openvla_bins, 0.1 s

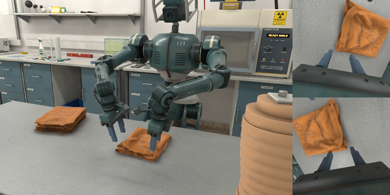R -115 152 913, 20 90 39, -41 44 -80, 55. L 35 175 855, -10 86 50, 36 -44 82, 55. Base. Camera 1302, 2 -96 -29

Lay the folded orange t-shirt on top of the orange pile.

130 135 130 131 128 129 128 126 134 132 129 129 125 127 128 128 128
